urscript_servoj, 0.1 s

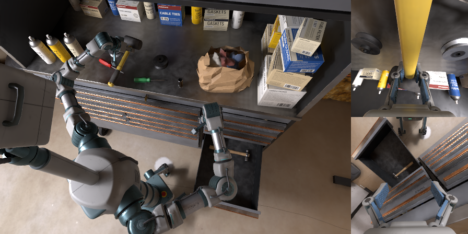R joints 77 18 -65 86 76 -109 63, 520 -55 1110, 0 0 -100, 0 100 0, 96. L joints 51 87 -26 105 73 -85 43, 468 565 1246, 54 21 -82, -46 89 -7, 22. Torso joints 467. Base. Camera 201 -315 2127, 21 38 -90, 78 -62 -8
servoj([1.3519, 0.3190, -1.1373, 1.5051, 1.3177, -1.9050, 1.0964]) # right
rq_move(0) # right
servoj([0.8857, 1.5231, -0.4553, 1.8384, 1.2749, -1.4907, 0.7485]) # left
rq_move(196) # left
set_torso([0.467])
set_base([0.000, 0.000, 0.0000])

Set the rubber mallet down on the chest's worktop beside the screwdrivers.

servoj([1.3514, 0.3198, -1.1371, 1.5065, 1.3179, -1.9050, 1.0969]) # right
servoj([0.8311, 1.5667, -0.4742, 1.8320, 1.3743, -1.3552, 0.8137]) # left
rq_move(255) # left
set_base([0.000, 0.000, -0.0002])
